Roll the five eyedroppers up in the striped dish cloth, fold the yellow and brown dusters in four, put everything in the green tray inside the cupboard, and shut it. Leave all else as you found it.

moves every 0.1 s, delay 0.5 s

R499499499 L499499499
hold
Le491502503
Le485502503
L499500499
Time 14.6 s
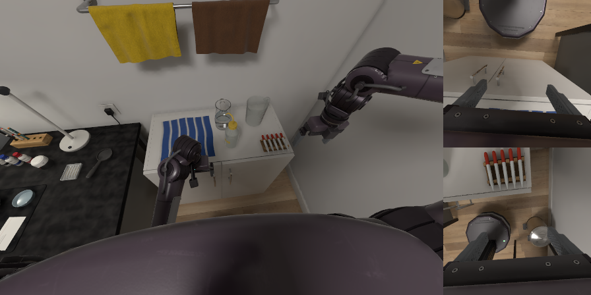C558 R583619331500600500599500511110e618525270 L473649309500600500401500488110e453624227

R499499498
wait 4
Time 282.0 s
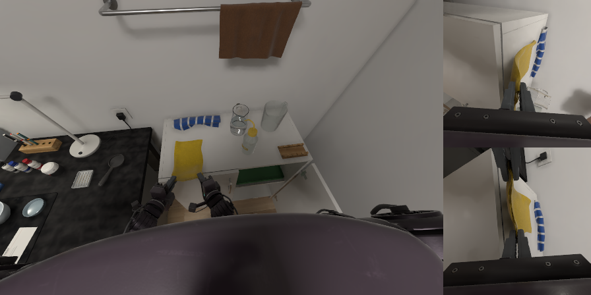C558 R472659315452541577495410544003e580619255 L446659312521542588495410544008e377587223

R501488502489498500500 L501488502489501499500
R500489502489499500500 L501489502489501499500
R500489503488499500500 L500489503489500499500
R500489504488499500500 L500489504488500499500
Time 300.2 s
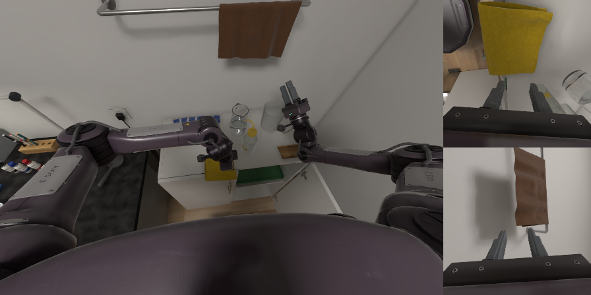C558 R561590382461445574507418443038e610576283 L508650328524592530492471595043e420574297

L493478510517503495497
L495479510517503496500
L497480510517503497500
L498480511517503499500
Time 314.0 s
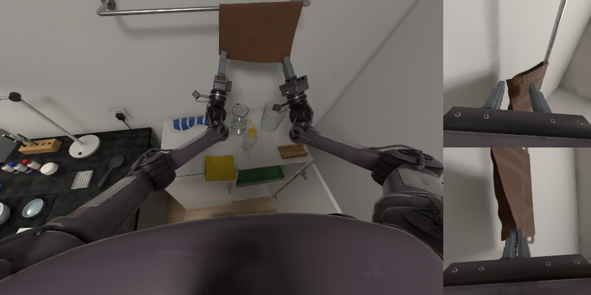C558 R555569390462433563508429430002e606582284 L500569396514428567508433426044e452594289

hold
hold
hold
L498495498
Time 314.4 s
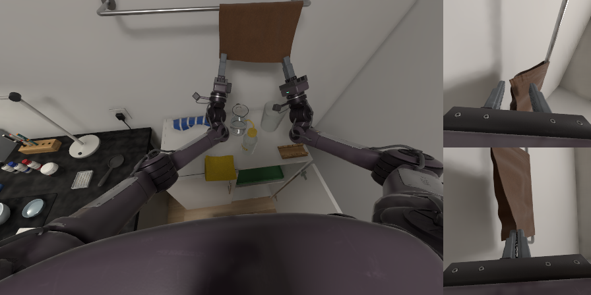C558 R555569390462433563508429430002e606582284 L500571395514428567508433426044e454594288

L498493498
L498492497
L498492497
hold
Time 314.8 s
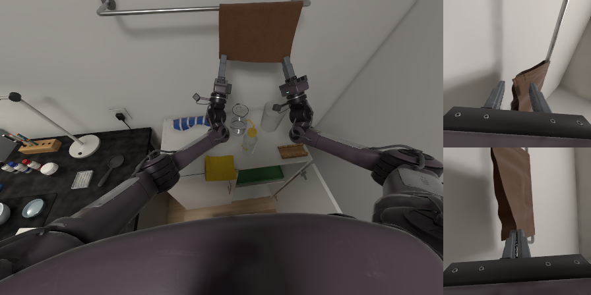C558 R555569390462433563508429430002e606582284 L500572395514428567508433426044e455594288

hold
hold
hold
hold
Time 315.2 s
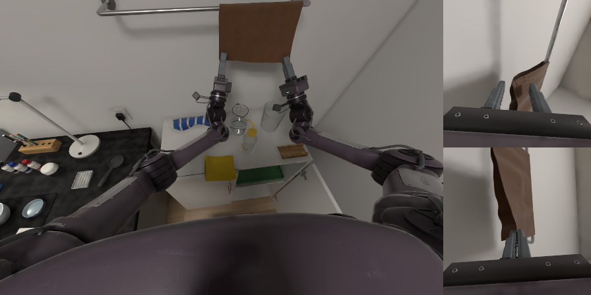C558 R555569390462433563508429430002e606582284 L500569395514428567508433426044e453594289

hold
hold
L498498497500500500493
hold
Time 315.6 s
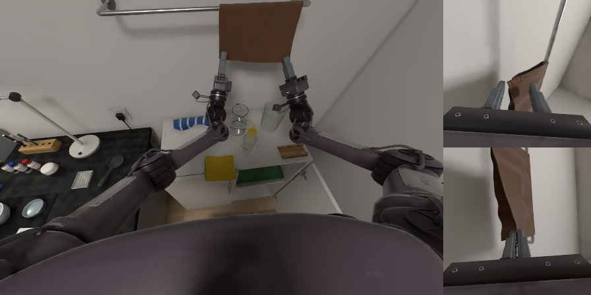C558 R555569390462433563508429430002e606582284 L500569395514428567508433426044e452594289

L498498497
hold
L499498497501500500493
hold
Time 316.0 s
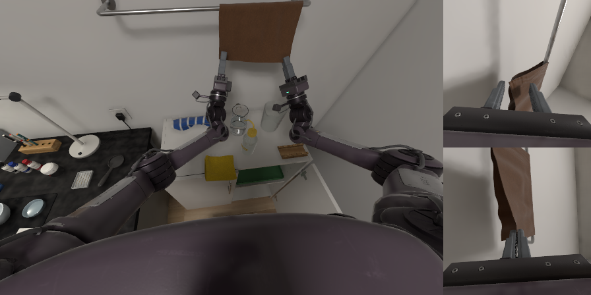C558 R555569390462433563508429430002e606582284 L500569395514428568508433426044e452594289

L499498498500500500493
L498498498
L498498497500500499493
hold
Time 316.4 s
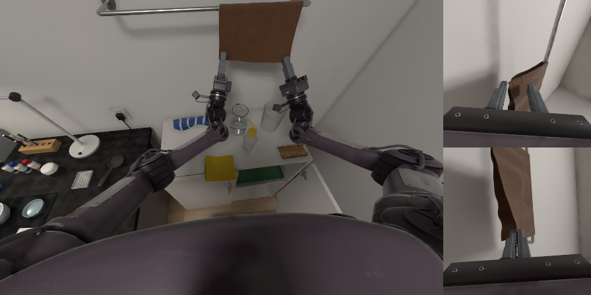C558 R555569390462433563508429430002e606582284 L500569395514428567508433426031e451594289

L498498498500500500493
L498498498
L498498498500500500497
hold
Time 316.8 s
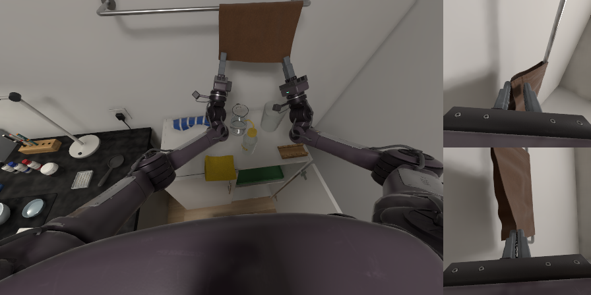C558 R555569390462433563508429430002e606582284 L500569395514427567508433426017e452594289

L499499497500500500497
hold
hold
L498498498
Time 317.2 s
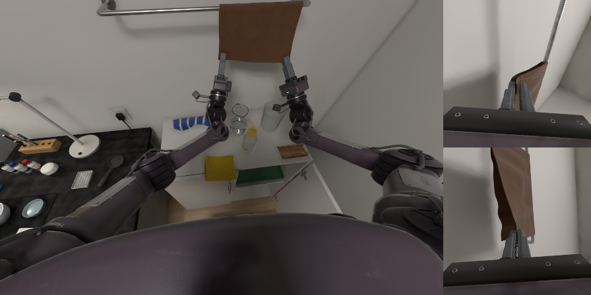C558 R555569390462433563508429430002e606582284 L500569395514427567508433426002e452594289

hold
hold
hold
hold
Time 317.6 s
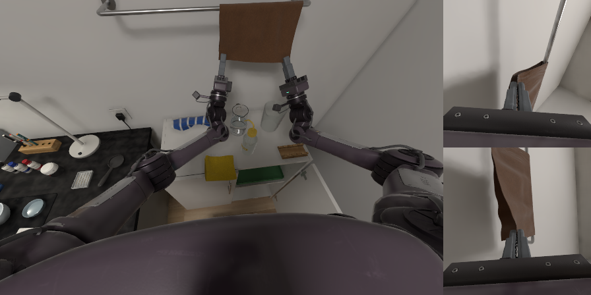C558 R555569390462433563508429430002e606582284 L500569395514428567508433426002e452594289

R499492494497500499500 L498491491498500500500
R499486490494500499500 L497485483494501500500e455499505
R497481485492500498500 L495482477491502501500
R494480483490499498500 L494482475490502501500
R494480484489499498500 L495481474489503500500
R495481484490499498500 L495482475489503501500
R494483484490499498500 L494483476490503501500
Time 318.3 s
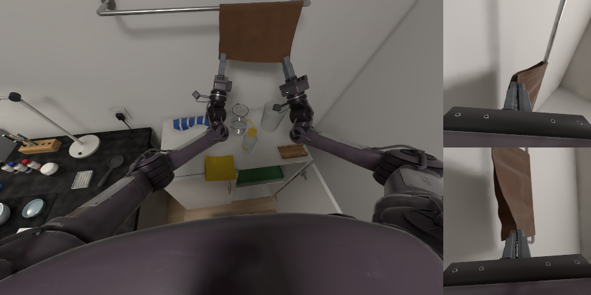C558 R555567389461435565508427432002e610578280 L500567393514429570508431428002e441594289

R492484485491499498500 L492484477491503500500
R490485484492498498500 L490485478492503500500
R489485483493496498500 L489485479493503500500
R488486482494496498500 L488486479495502500500e477490494
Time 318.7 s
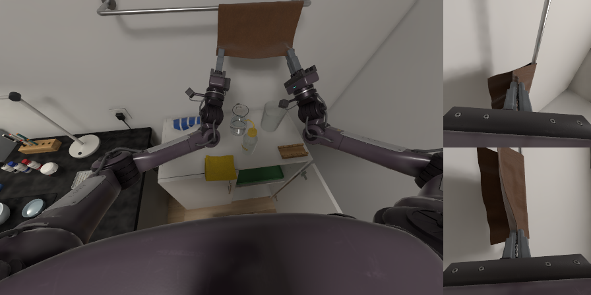C558 R554560384460445573507419442002e618569274 L498560385517440578507421439002e426593289

R487487483494497498500 L488487479495502501500
R486487483494497498500 L486488479495503501500
R485487483494496498500 L485488480495503500500
R484488483494496498500 L484488480495503500500
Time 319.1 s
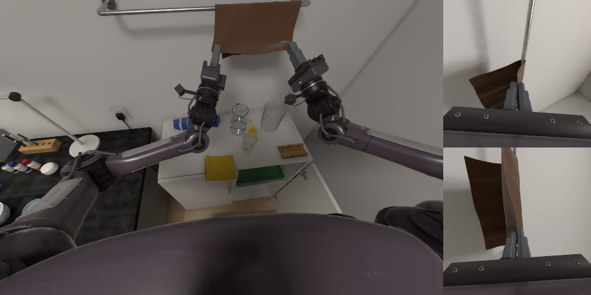C558 R551553377457457579505411454002e624560265 L495553375521452585505413450002e412590286

R483489484494497498500 L483489480495503500500
R482490484494497498500 L482490481495502500500
R481490484494496498500 L481490482495502500500
R481492484494496498500 L481491482495503500500
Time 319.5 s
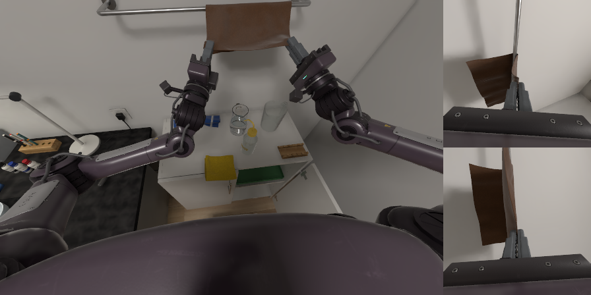C558 R546547370452465580505407463002e626553258 L490548366525460588505409458002e401586282

R481492484495497498500 L480492482495503501500
R480493484495497498500 L480492482495502501500
R480493485495497499500 L480493484496502500500
R483495487496498499500 L484495487497502500500
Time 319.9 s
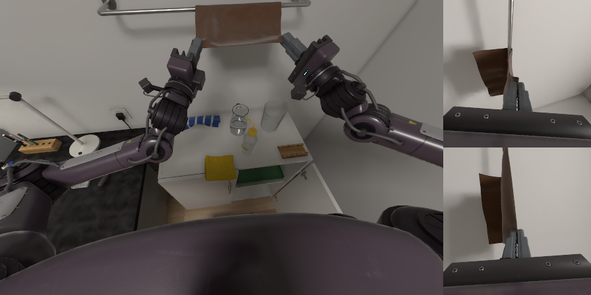C558 R539543364447474581504404472002e627549253 L483543358528467590503406465002e391581275

R488496490497499499500 L488497490497501500500
R494498495498499499500 L493498494498501500500
R498499498
hold
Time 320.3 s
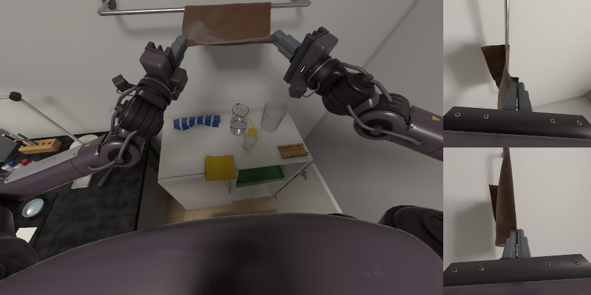C558 R530540357442483580502402480002e628548251 L475540351532474591503404472002e379573264

hold
hold
hold
L500500498
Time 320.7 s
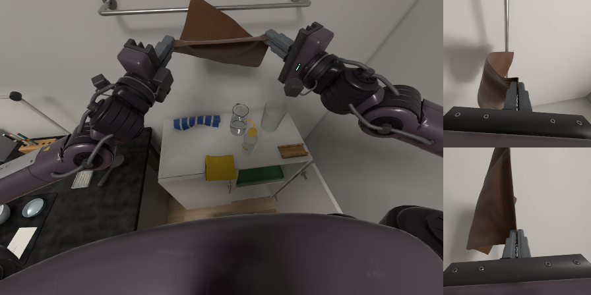C558 R525538354440487579501401485002e628548253 L469538347534478591503403476002e373567255

L501501499
hold
hold
hold
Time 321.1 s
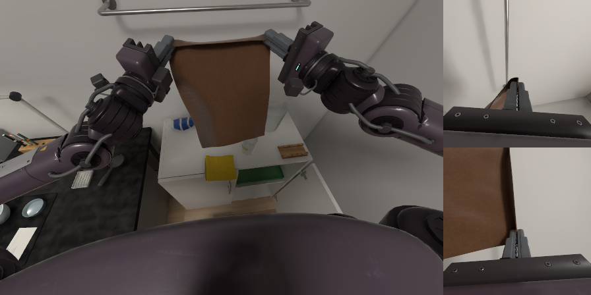C558 R525538354440487579501401485002e628548252 L469538347534478591503403476002e373567255

hold
hold
hold
hold
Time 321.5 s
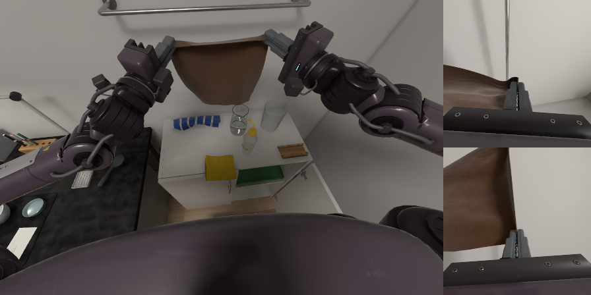C558 R525538354440487579501401485002e628548252 L470539347534478591503403476002e373567256

hold
hold
hold
hold
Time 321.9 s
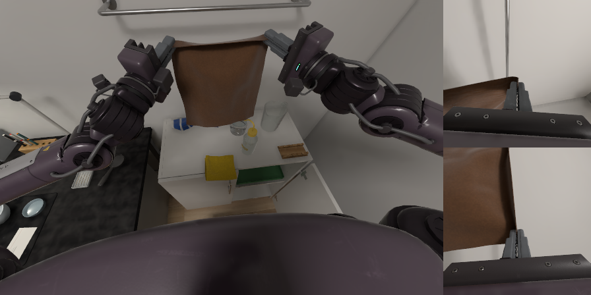C558 R525538354440487579501401485002e628548252 L470539347534478591503403476002e373567256

hold
hold
hold
hold
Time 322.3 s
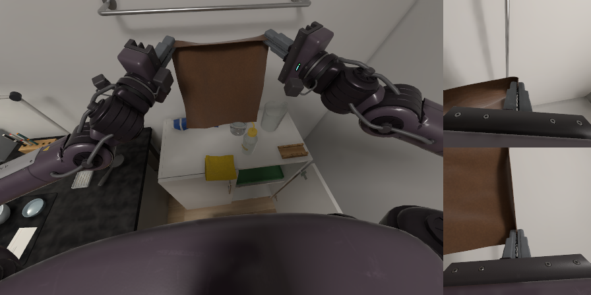C558 R525538354440487579501401485002e628548252 L470539347534478591503403476002e373567256

hold
hold
hold
hold
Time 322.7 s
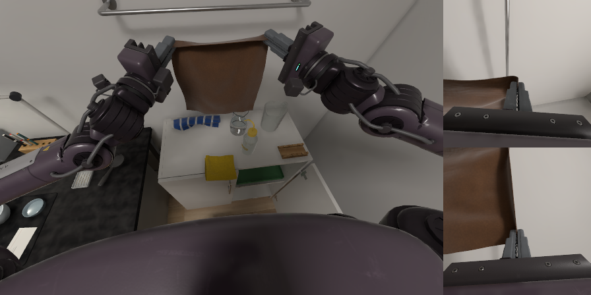C558 R525538354440487579501401485002e628548252 L470539347534478591503403476002e373567256

hold
hold
hold
hold
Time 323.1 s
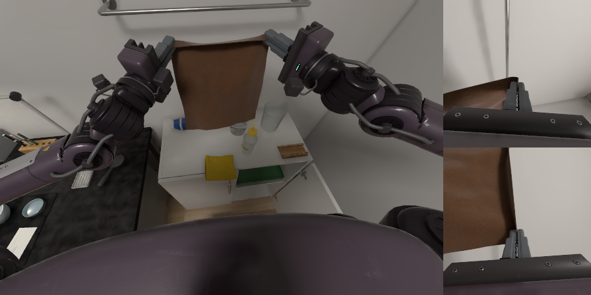C558 R525538354440487579501401485002e628548252 L470539347534478591503403476002e373567256

hold
hold
hold
hold
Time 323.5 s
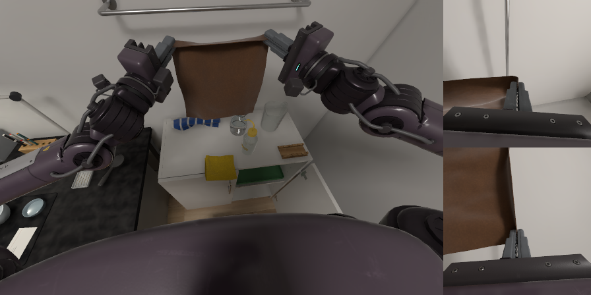C558 R525538354440487579501401485002e628548252 L470539347534478591503403476002e373567256

hold
hold
hold
hold
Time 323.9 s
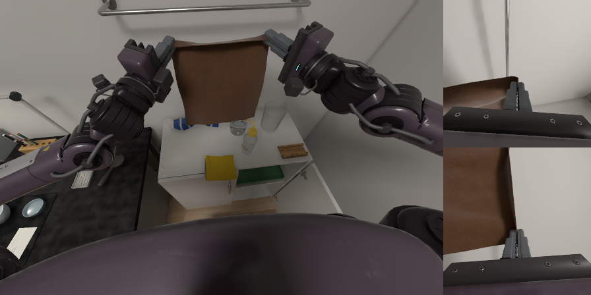C558 R525538354440487579501401485002e628548252 L470539347534478591503403476002e373567256

hold
hold
hold
hold
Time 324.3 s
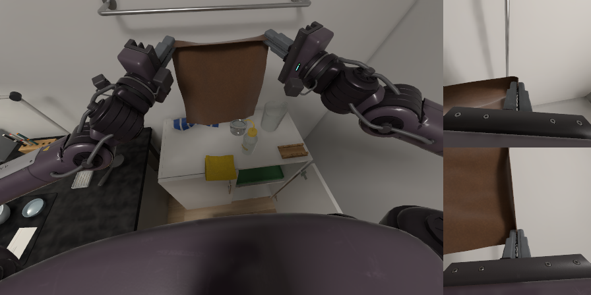C558 R525538354440487579501401485002e628548252 L470539347534478591503403476002e373567256

hold
hold
hold
hold
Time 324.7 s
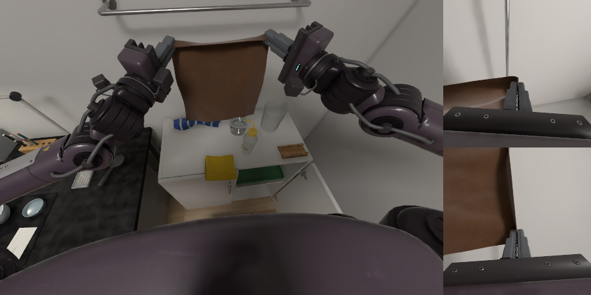C558 R525538354440487579501401485002e628548252 L470539347534478591503403476002e373567256

hold
hold
hold
hold
